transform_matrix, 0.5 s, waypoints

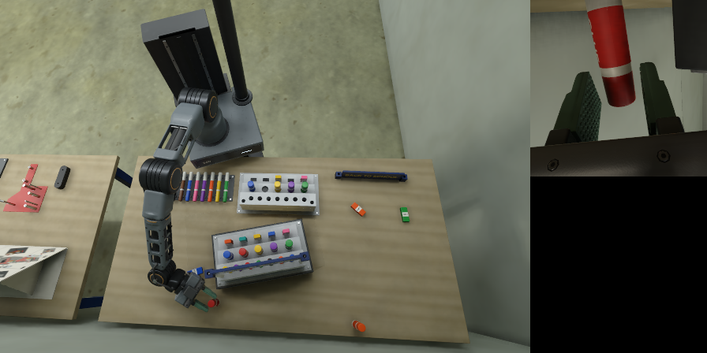R 696 -138 935, 68 63 -37, -67 74 0, 37. Base. Camera 713 121 1934, -38 4 -92, 26 96 -6
matrix: -0.277 -0.674 0.685 0.696 -0.249 0.739 0.627 -0.138 -0.928 0.003 -0.373 0.935; gripper: 0.037
base: 0.000 0.000 0.000

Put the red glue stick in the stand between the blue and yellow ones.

matrix: -0.285 -0.665 0.690 0.708 -0.245 0.747 0.619 -0.128 -0.927 0.008 -0.376 0.929; gripper: 0.000
